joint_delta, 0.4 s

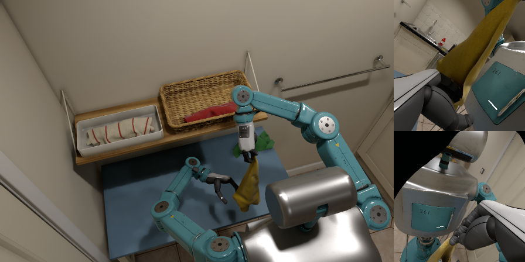R joints 122 -6 -87 54 155 -114 -64, 330 31 512, -17 -29 -94, -86 52 0, 0, tips 9 49 121, 19 34 118, 2 55 129. L joints 64 32 -80 72 148 -96 -20, 319 106 241, -99 -7 -15, -7 100 0, 36, tips 15 -22 124, 21 -72 125, 4 -72 125. Torso joints 353. Base. Camera -164 346 1386, 60 -14 -79, -27 -96 -3

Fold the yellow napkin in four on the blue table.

Rt511530482i499490494m503479489 L499498500500499502501495t500495499i500503499m500501499 B500500500
